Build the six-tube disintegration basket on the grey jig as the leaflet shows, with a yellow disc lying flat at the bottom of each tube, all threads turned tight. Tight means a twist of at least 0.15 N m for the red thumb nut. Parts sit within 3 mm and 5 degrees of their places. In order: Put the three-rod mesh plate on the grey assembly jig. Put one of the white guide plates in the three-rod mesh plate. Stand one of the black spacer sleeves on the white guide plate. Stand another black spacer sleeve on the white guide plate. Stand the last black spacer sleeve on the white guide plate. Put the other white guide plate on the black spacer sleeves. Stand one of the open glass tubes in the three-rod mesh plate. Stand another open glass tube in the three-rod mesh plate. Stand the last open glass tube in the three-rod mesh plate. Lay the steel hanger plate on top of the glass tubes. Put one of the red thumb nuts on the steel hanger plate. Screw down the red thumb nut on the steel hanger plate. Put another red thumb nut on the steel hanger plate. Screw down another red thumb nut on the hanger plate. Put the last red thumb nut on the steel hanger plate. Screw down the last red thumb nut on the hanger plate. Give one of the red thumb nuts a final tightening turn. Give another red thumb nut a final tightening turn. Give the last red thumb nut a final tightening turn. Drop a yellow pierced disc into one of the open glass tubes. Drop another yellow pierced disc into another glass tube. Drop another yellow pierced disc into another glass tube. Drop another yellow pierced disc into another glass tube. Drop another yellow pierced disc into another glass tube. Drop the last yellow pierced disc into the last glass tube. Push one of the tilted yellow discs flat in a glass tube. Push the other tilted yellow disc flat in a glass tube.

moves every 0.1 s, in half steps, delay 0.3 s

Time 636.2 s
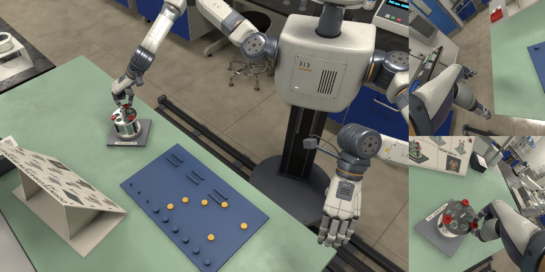C548 R408723497500600501401500487005t514533625i517562626m507544569r490541563l478541556e478639560 L564697350500600500537500593096t515512623i521394624m504394625r487393622l472396602e649683380

Rt499496499i501504499
Rt494498499i506502499
Rt489502500i511498500
Rt486506500i512495500
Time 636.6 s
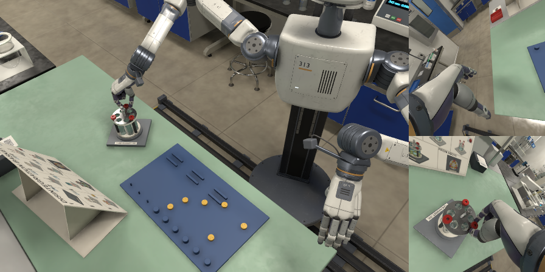C548 R408723497500600501401500487010t516529625i515565625m507544569r490541563l478541556e478639560 L564697350500600500537500593096t515512623i521394624m504394625r487393622l472396602e649683380

Rt491507500i508493500
Rt499509499i501492499
Rt507511499i496489498
Rt510512498i494488497
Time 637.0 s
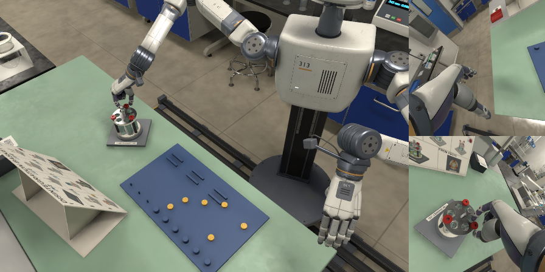C548 R408723497500600501401500487006t503532625i528562625m507544569r490541563l478541556e478639560 L564697350500600500537500593096t515512623i521394624m504394625r487393622l472396602e649683380

Rt510507500i495492498
Rt510507499
Rt511507498i496492496
R500502500t511508497i495492496
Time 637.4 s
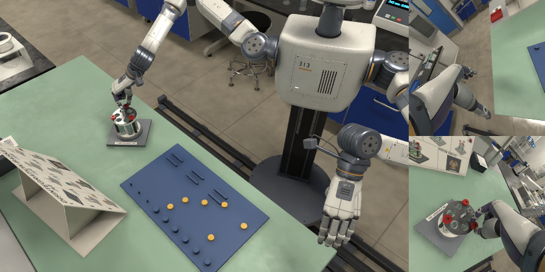C548 R408723497500600501401500487000t505539624i527556625m507544569r490541563l478541556e478639560 L564697350500600500537500593096t515512623i521394624m504394625r487393622l472396602e649683380

Ri495491496
Rt511510496i495490496
Rt510512496i496489496
Rt510513496i497489496
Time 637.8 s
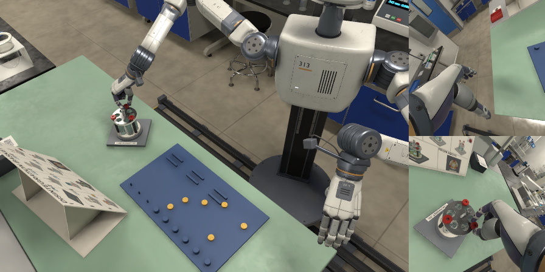C548 R408723497500600501401500487001t508535625i523559625m507544569r490541563l478541556e478639560 L564697350500600500537500593096t515512623i521394624m504394625r487393622l472396602e649683380

Ri498488496
Rt503499500i497501500
Rt502496500i498504500
Rt501496499i500505499
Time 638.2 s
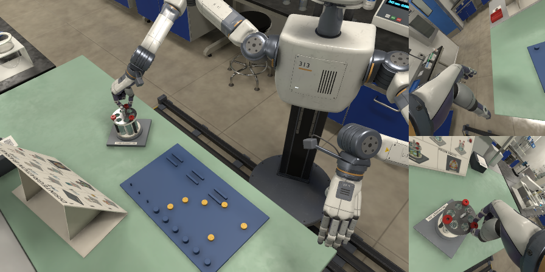C548 R408723497500600501401500487004t514533625i517561625m507544569r490541563l478541556e478639560 L564697350500600500537500593096t515512623i521394624m504394625r487393622l472396602e649683380

Rt497497499i504503499
Rt491500500i509500500
Rt487504500i512496500
Rt488507500i511494500
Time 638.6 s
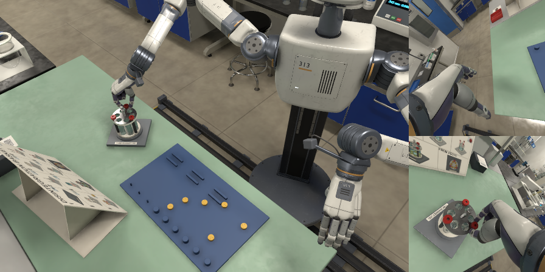C548 R408723497500600501401500487010t516530624i515565625m507544569r490541563l478541556e478639560 L564697350500600500537500593096t515512623i521394624m504394625r487393622l472396602e649683380

Rt495508500i504493500
Rt504510499i497490498
Rt510512498i494487497
Rt511508499i495491497
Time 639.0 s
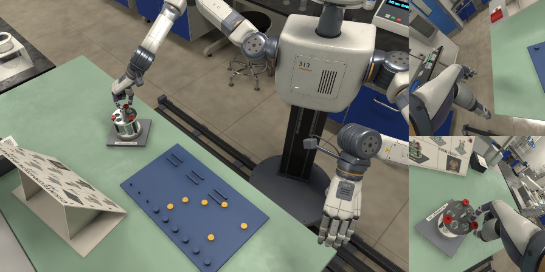C548 R408723497500600501401500487004t502534624i529561625m507544569r490541563l478541556e478639560 L564697350500600500537500593096t515512623i521394624m504394625r487393622l472396602e649683380

Rt510507499
Rt510507499i495492497
Rt511508498
Rt511509497i495491496
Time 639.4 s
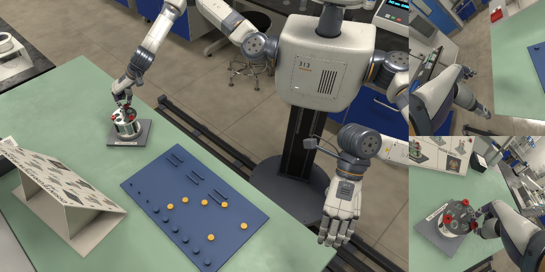C548 R408723497500600501401500487000t505538625i527557625m507544569r490541563l478541556e478639560 L564697350500600500537500593096t515512623i521394624m504394625r487393622l472396602e649683380

Rt512510496i495491496
Ri495490496
Rt511512496i496489496
Ri497488496
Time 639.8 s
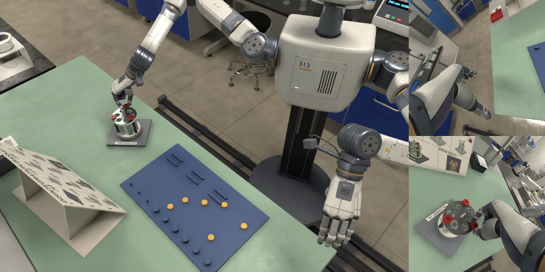C548 R408723497500600501401500487001t508535625i523559626m507544569r490541563l478541556e478639560 L564697350500600500537500593096t515512623i521394624m504394625r487393622l472396602e649683380

Rt505500500i497501500
Rt503498500i498503500
Rt502496499i499504499
Rt499497499i501503499
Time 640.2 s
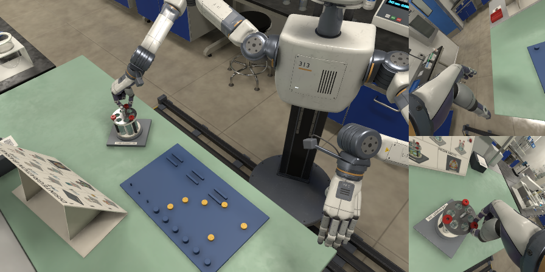C548 R408723497500600501401500487005t514533625i516562626m507544569r490541563l478541556e478639560 L564697350500600500537500593096t515512623i521394624m504394625r487393622l472396602e649683380

Rt493499500i507501500
Rt488503500i512497500
Rt487506500i512494500
Rt493508500i507493500
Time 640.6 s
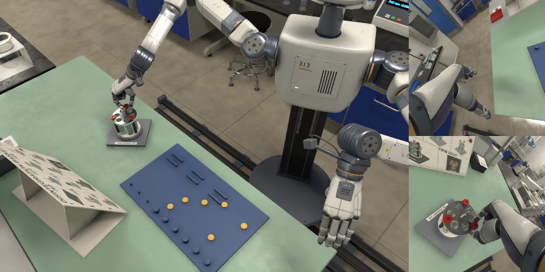C548 R408723497500600501401500487011t515529624i516566625m507544569r490541563l478541556e478639560 L564697350500600500537500593096t515512623i521394624m504394625r487393622l472396602e649683380

Rt501509500i500492499
Rt508512498i495489497
Rt510512498i494488496
Rt510507499i495492498
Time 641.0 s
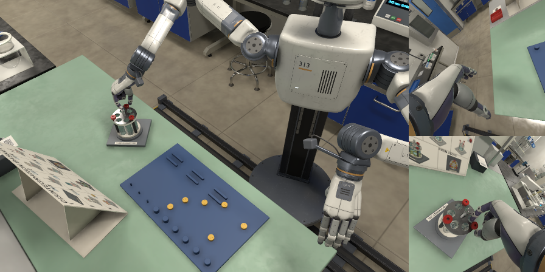C548 R408723497500600501401500487002t502535625i529560625m507544569r490541563l478541556e478639560 L564697350500600500537500593096t515512623i521394624m504394625r487393622l472396602e649683380

Rt511507499
Rt511507498i495492497
Rt510509497i495491496
Rt510510496i495490495
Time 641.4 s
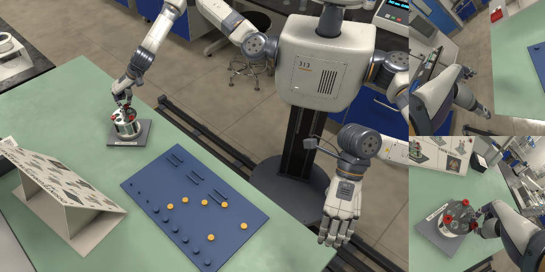C548 R408723497500600501401500487000t505538625i526557626m507544569r490541563l478541556e478639560 L564697350500600500537500593096t515512623i521394624m504394625r487393622l472396602e649683380

Rt510511496i495490495
Rt510512496
Ri498488496
hold
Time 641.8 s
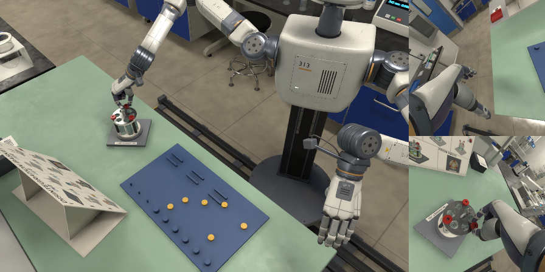C548 R408723497500600501401500487003t511534625i520561625m507544569r490541563l478541556e478639560 L564697350500600500537500593096t515512623i521394624m504394625r487393622l472396602e649683380

Rt502499499i498502500
Rt501495499i498505500
Ri499505500
Rt495498500i504502500
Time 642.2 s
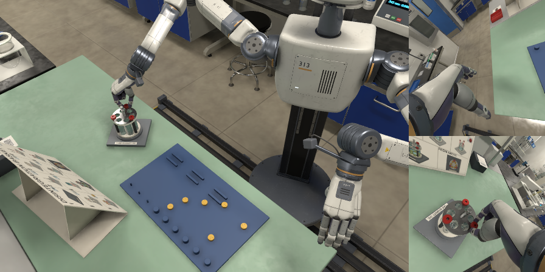C548 R408723497500600501401500487004t516533625i516562625m507544569r490541563l478541556e478639560 L564697350500600500537500593096t515512623i521394624m504394625r487393622l472396602e649683380

Rt489501500i510499500
Rt487505500i513495500
Rt490507500i510493500
Rt498508500i503492499
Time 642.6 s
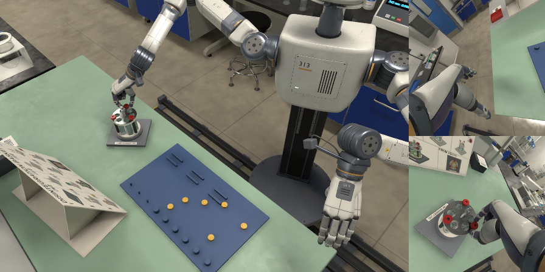C548 R408723497500600501401500487011t513529624i518566625m507544569r490541563l478541556e478639560 L564697350500600500537500593096t515512623i521394624m504394625r487393622l472396602e649683380

Rt505511499i496490497
Rt510512498i494488496
Rt511507499i495492497
Rt510507499
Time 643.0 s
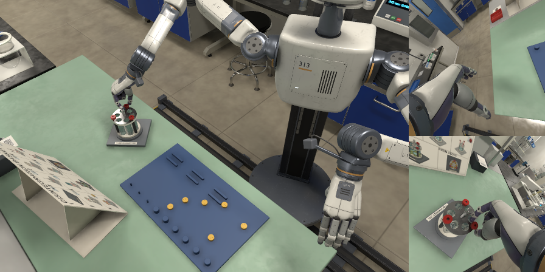C548 R408723497500600501401500487000t503537624i529558625m507544569r490541563l478541556e478639560 L564697350500600500537500593096t515512623i521394624m504394625r487393622l472396602e649683380

Rt510507498i495492497
Rt510508498
Rt511509497i495491496
Rt511510496i495491496
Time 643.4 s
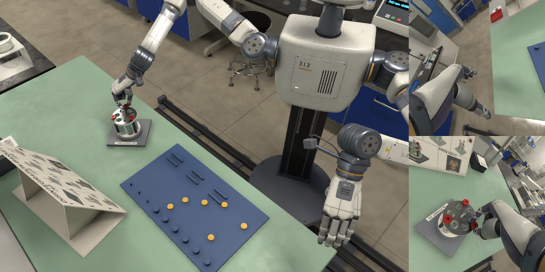C548 R408723497500600501401500487000t506537625i526557625m507544569r490541563l478541556e478639560 L564697350500600500537500593096t515512623i521394624m504394625r487393622l472396602e649683380

Rt511511496i495490496
Rt510512496i496489496
hold
Rt503500500i498501500
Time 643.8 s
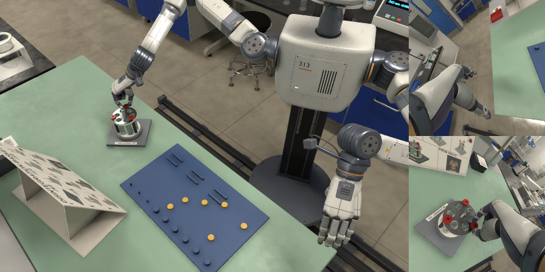C548 R408723497500600501401500487004t511534624i519561625m507544569r490541563l478541556e478639560 L564697350500600500537500593096t515512623i521394624m504394625r487393622l472396602e649683380

Rt502497500i499504500
Rt501496500i499504500
R500502500t498497500i503503500
Rt492500500i508500500
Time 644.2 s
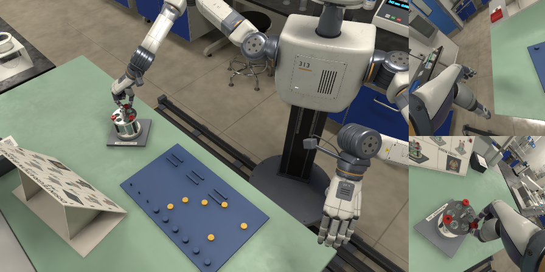C548 R408723497500600501401500487007t516532625i515563625m507544569r490541563l478541556e478639560 L564697350500600500537500593096t515512623i521394624m504394625r487393622l472396602e649683380

Rt487504500i512496500
Rt487507500i511494500
Rt494508499i506493499
Rt503510498i499491498
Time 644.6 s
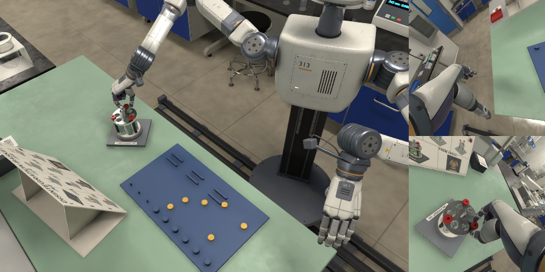C548 R408723497500600501401500487010t511529625i521565625m507544569r490541563l478541556e478639560 L564697350500600500537500593096t515512623i521394624m504394625r487393622l472396602e649683380

Rt509512498i494488497
Rt510511498i494488497
Rt511507499i495492497
hold
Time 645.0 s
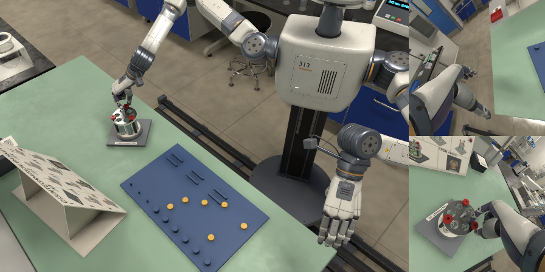C548 R408723497500600501401500487000t503538624i528557625m507544569r490541563l478541556e478639560 L564697350500600500537500593096t515512623i521394624m504394625r487393622l472396602e649683380

R500500500t511508498i495492496
Rt511509497i495491496
Rt512510497i495491496
Rt512511496i495490496
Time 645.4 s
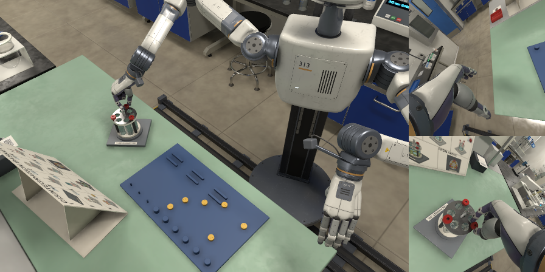C548 R408723497500600501401500487000t506537625i525558625m507544569r490541563l478541556e478639560 L564697350500600500537500593096t515512623i521394624m504394625r487393622l472396602e649683380

Ri495489496
Rt510513496
hold
Rt502498500i499502500
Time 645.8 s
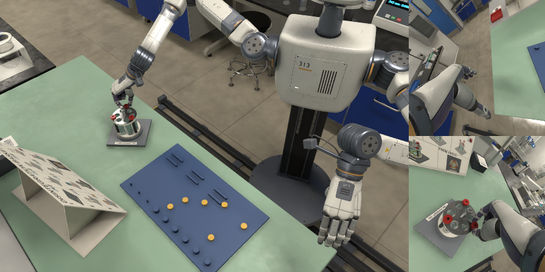C548 R408723497500600501401500487004t510534625i519561626m507544569r490541563l478541556e478639560 L564697350500600500537500593096t515512623i521394624m504394625r487393622l472396602e649683380

Rt501495499i500505500
Rt499496500i501504500
Rt494498500i506502500
Rt488502500i510498500
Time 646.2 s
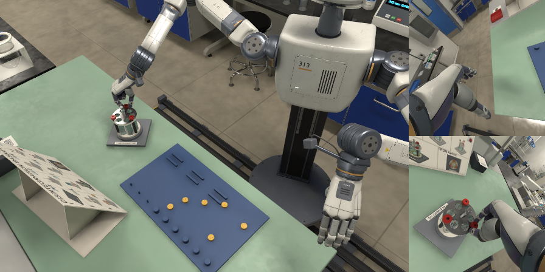C548 R408723497500600501401500487007t516532625i515563626m507544569r490541563l478541556e478639560 L564697350500600500537500593096t515512623i521394624m504394625r487393622l472396602e649683380

Rt486506500i512494500
Rt491507499i508493499
Rt500509499i502492499
Rt507511499i496489498
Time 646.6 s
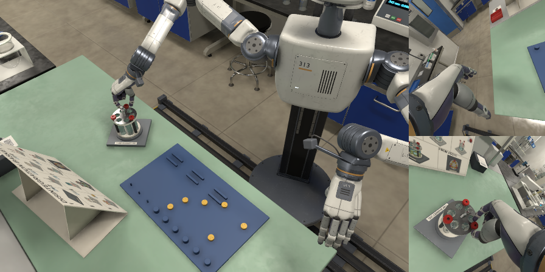C548 R408723497500600501401500487009t508530625i524565626m507544569r490541563l478541556e478639560 L564697350500600500537500593096t515512623i521394624m504394625r487393622l472396602e649683380

Rt510512498i494488496
Rt511507499i495492497
hold
Ri495492497
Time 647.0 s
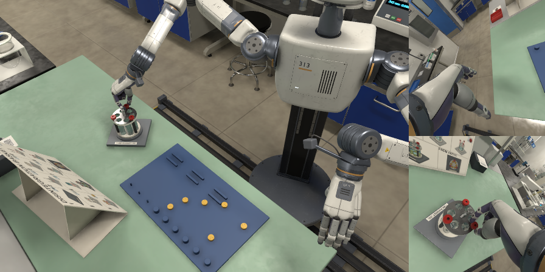C548 R408723497500600501401500487000t504538624i527556625m507544569r490541563l478541556e478639560 L564697350500600500537500593096t515512623i521394624m504394625r487393622l472396602e649683380

Rt511508497i495492496
Rt511509497i494491496
Rt511510496
Rt511512496i496489496
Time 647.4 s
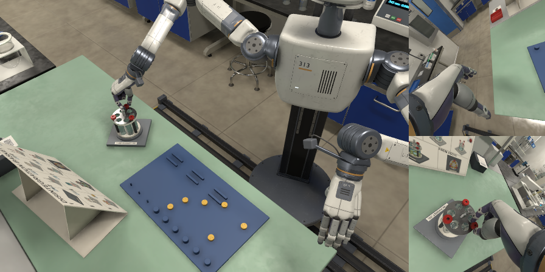C548 R408723497500600501401500487000t507536625i525558625m507544569r490541563l478541556e478639560 L564697350500600500537500593096t515512623i521394624m504394625r487393622l472396602e649683380

Ri497489496
Ri498488496
Rt503499500i498501500
Rt502496500i499504500
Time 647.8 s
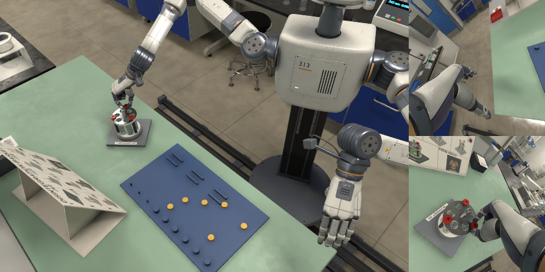C548 R408723497500600501401500487004t513533625i518561626m507544569r490541563l478541556e478639560 L564697350500600500537500593096t515512623i521394624m504394625r487393622l472396602e649683380

Rt501496499i500504499
Rt496497499i503503499
Rt490500500i509500500
Rt486505500i512496500
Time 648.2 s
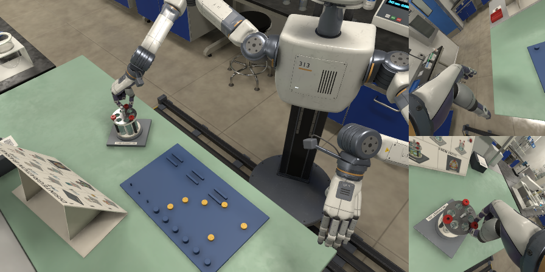C548 R408723497500600501401500487008t517531625i515564626m507544569r490541563l478541556e478639560 L564697350500600500537500593096t515512623i521394624m504394625r487393622l472396602e649683380

Rt488507500i511494500
Rt496508500i504493500
Rt505510499i498490498
Rt510512498i494487497
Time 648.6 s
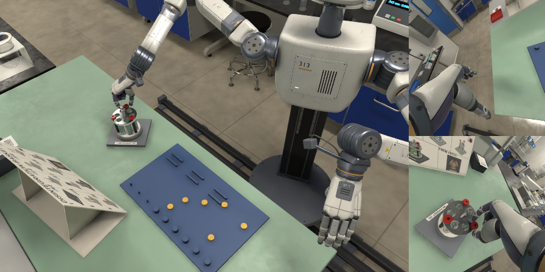C548 R408723497500600501401500487007t505531625i526563625m507544569r490541563l478541556e478639560 L564697350500600500537500593096t515512623i521394624m504394625r487393622l472396602e649683380

Rt511508499i494491497
hold
Rt510508499
Rt511508497i496491496
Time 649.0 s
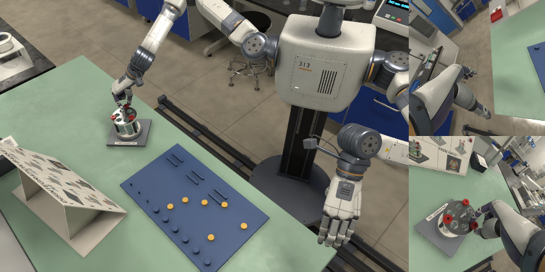C548 R408723497500600501401500487000t505538624i527557625m507544569r490541563l478541556e478639560 L564697350500600500537500593096t515512623i521394624m504394625r487393622l472396602e649683380

Rt511509497i495491496
Rt512510496i495490496
Ri495490496
Rt511512496i496489496
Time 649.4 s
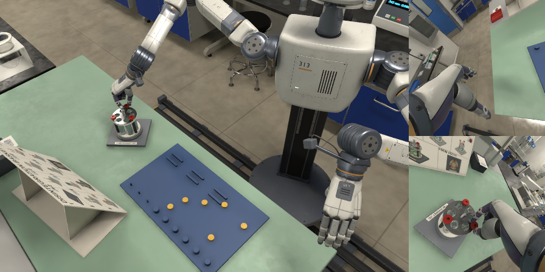C548 R408723497500600501401500487001t507536625i524559625m507544569r490541563l478541556e478639560 L564697350500600500537500593096t515512623i521394624m504394625r487393622l472396602e649683380

hold
Rt505500500i498500500
Rt503498500i499503500
Rt501496499i499504499
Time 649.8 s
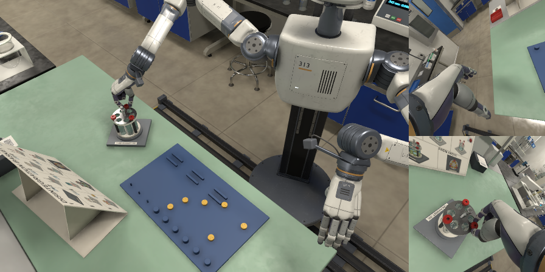C548 R408723497500600501401500487005t514533625i516562626m507544569r490541563l478541556e478639560 L564697350500600500537500593096t515512623i521394624m504394625r487393622l472396602e649683380

Rt499497499i501503499
Rt493499500i507501500
Rt488503500i512497500
Rt487506500i512494500
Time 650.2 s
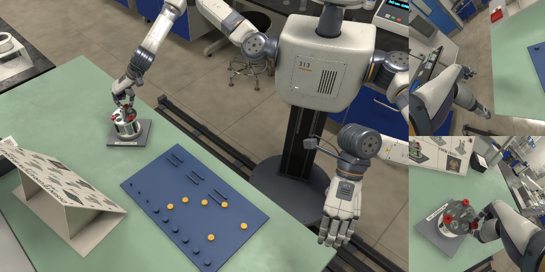C548 R408723497500600501401500487009t516530624i515565625m507544569r490541563l478541556e478639560 L564697350500600500537500593096t515512623i521394624m504394625r487393622l472396602e649683380

Rt493507500i507493500
Rt501509500i500492499
Rt508512498i495489497
Rt510512498i494488496
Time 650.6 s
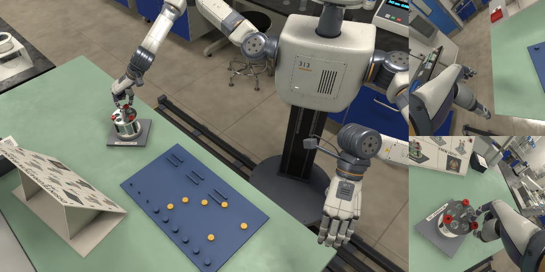C548 R408723497500600501401500487005t503533624i528562625m507544569r490541563l478541556e478639560 L564697350500600500537500593096t515512623i521394624m504394625r487393622l472396602e649683380

Rt510507499i495492498
Rt510507499i495492497
Rt511507498i495492497
Rt511509497i495491496
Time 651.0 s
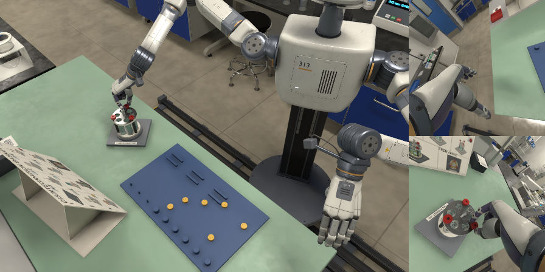C548 R408723497500600501401500487000t505538624i527556625m507544569r490541563l478541556e478639560 L564697350500600500537500593096t515512623i521394624m504394625r487393622l472396602e649683380

R500502500i495491496
Rt510511496i495490496
Rt510512496i496489496
hold
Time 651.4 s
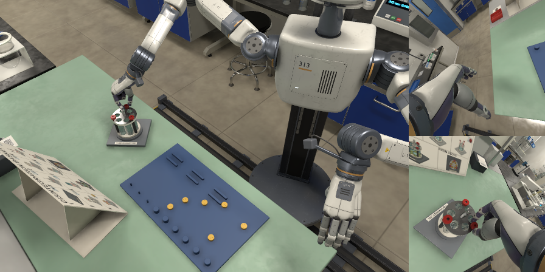C548 R408723497500600501401500487002t509535625i523559626m507544569r490541563l478541556e478639560 L564697350500600500537500593096t515512623i521394624m504394625r487393622l472396602e649683380

Rt507514495
Rt502499499i498502499
Rt501496499i498505499
Rt500496500i499505500
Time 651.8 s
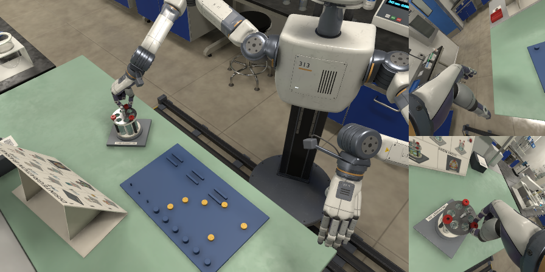C548 R408723497500600501401500487004t515533625i517561626m507544569r490541563l478541556e478639560 L564697350500600500537500593096t515512623i521394624m504394625r487393622l472396602e649683380

Rt495497500i504503500
Rt489501500i510499500
Rt487505500i513495500
Rt490507500i510493500
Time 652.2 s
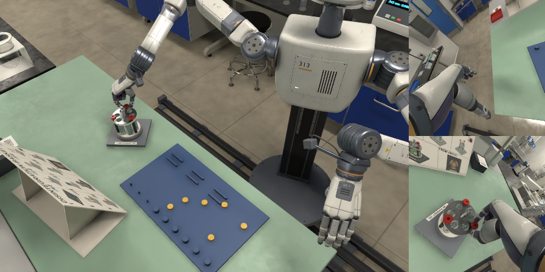C548 R408723497500600501401500487010t516530624i515566625m507544569r490541563l478541556e478639560 L564697350500600500537500593096t515512623i521394624m504394625r487393622l472396602e649683380

Rt498508500i503492500
Rt505511499i496490498
Rt510512498i494488496
Rt511508499i495491497
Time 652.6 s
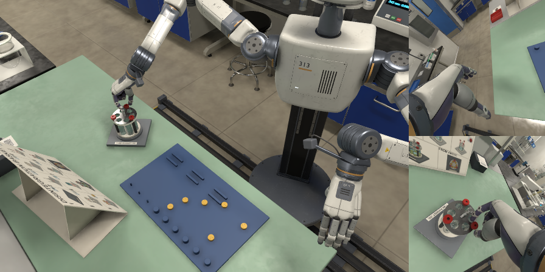C548 R408723497500600501401500487003t502534624i529561625m507544569r490541563l478541556e478639560 L564697350500600500537500593096t515512623i521394624m504394625r487393622l472396602e649683380

hold
Rt510507498i495492497
Rt510508497i495491496
Rt511509497i495491496
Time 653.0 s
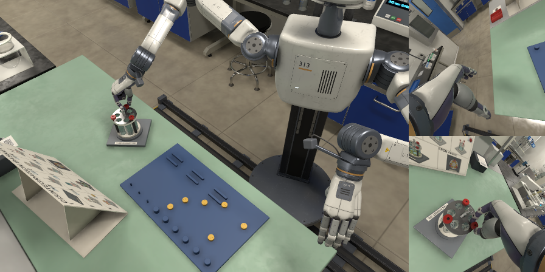C548 R408723497500600501401500487000t506537625i526557625m507544569r490541563l478541556e478639560 L564697350500600500537500593096t515512623i521394624m504394625r487393622l472396602e649683380

Rt511510497i495490496
Rt511511496i495490496
Rt510513496
hold
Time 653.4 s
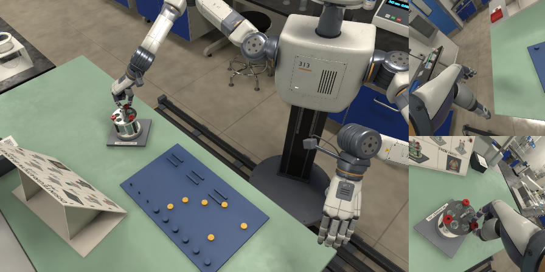C548 R408723497500600501401500487003t509534625i521560626m507544569r490541563l478541556e478639560 L564697350500600500537500593096t515512623i521394624m504394625r487393622l472396602e649683380

Rt504500500i498501500
Rt503497500i498504500
Rt502496499i498504499
Rt498497499i502503499
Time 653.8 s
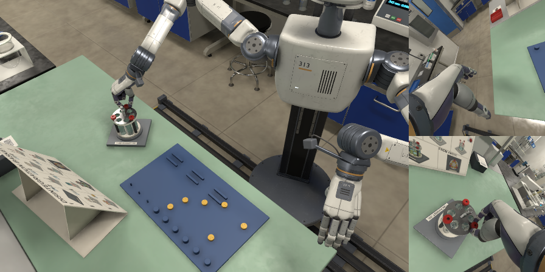C548 R408723497500600501401500487005t514533625i517562626m507544569r490541563l478541556e478639560 L564697350500600500537500593096t515512623i521394624m504394625r487393622l472396602e649683380

Rt492500500i508500500
Rt487504500i512497500
Rt488507500i512494500
Rt494507500i506493500
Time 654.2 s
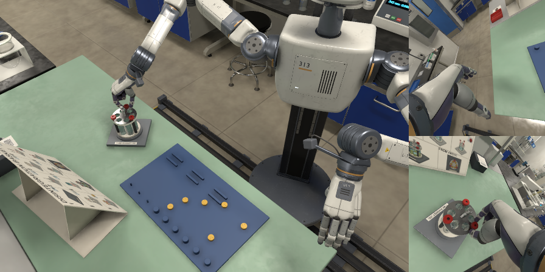C548 R408723497500600501401500487011t515529624i517566625m507544569r490541563l478541556e478639560 L564697350500600500537500593096t515512623i521394624m504394625r487393622l472396602e649683380

Rt503509499i499491499
Rt509512498i494488497
Rt510512498i494488496
Rt510507499i495492497
